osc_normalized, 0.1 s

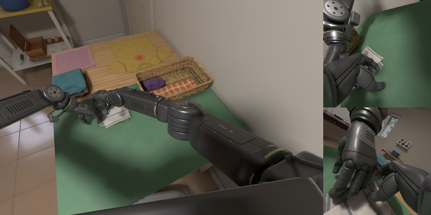R 580 237 835, 10 37 -92, 63 70 35, 50, tips 12 8 104, 18 70 105, 3 70 105, -11 71 102, -23 73 92. L 498 262 821, -10 7 -99, -10 99 8, 34, tips 12 -16 104, 18 -63 105, 3 -62 105, -11 -63 103, -23 -64 92. Base. Head -8 55. Camera 126 -8 1413, 57 -8 -82, -14 -99 0

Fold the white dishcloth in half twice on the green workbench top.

[-0.003, 0.001, -0.013, 0.000, 0.000, 0.000, -0.24, 0.000, 0.000, 0.000, 0.000, 0.000, 0.000, 0.000, 0.000, 0.000, 0.000, 0.000, 0.000, 0.000, 0.000, 0.000, 0.001, -0.001, -0.008, 0.000, 0.000, 0.000, 0.16, 0.000, 0.000, 0.000, 0.000, 0.000, 0.000, 0.000, 0.000, 0.000, 0.000, 0.000, 0.000, 0.000, 0.000, 0.000, 0.000, 0.000, 0.000, 0.000, 0.000]
